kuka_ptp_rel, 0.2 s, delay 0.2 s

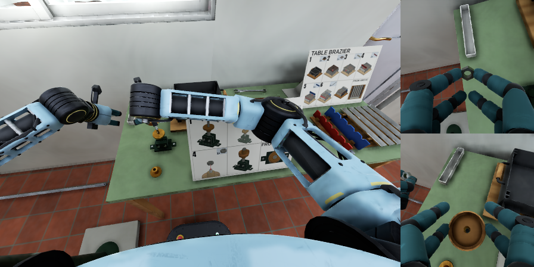R joints 78 1 -79 93 -141 84 -24, 513 137 1011, 63 24 -74, 36 -93 1, 48, tips 19 -32 131, 19 32 131, -19 33 131, -19 -34 131. L joints 62 70 -64 118 52 -73 129, 543 306 968, 58 8 -81, -12 -98 -18, 13, tips 19 15 130, 19 -14 131, -19 -9 129, -19 9 129. Torso joints 686. Base. Camera 126 -7 1379, 60 -6 -80, -10 -99 0

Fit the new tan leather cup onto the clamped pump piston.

R: PTP_REL {A1 -0.49, A2 0.06, A3 -0.56, A4 -0.16, A5 -0.54, A6 -0.57, A7 0.27}
R: SET_middle({middle_x 0.0, middle_y -1.3, middle_z -0.2})
L: GRIP(0.0)
